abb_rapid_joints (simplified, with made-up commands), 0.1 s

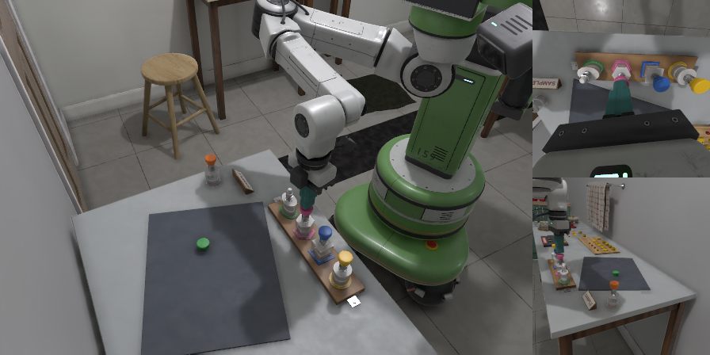R joints 73 100 -92 144 94 -82 80, 677 -68 123, 0 0 -100, 16 99 0, 0. Torso joints 272. Base. Camera 1213 256 802, -55 -46 -70, -64 77 1
MoveAbsJ [73.1,99.5,-91.5,144.0,94.4,-81.7,79.9], v10, fine, tool0;
g_MoveTo 0.0;
Set_torso [271.8];
Set_base [0.0,0.0,0.0];

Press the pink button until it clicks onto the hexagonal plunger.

g_MoveTo 0.9;
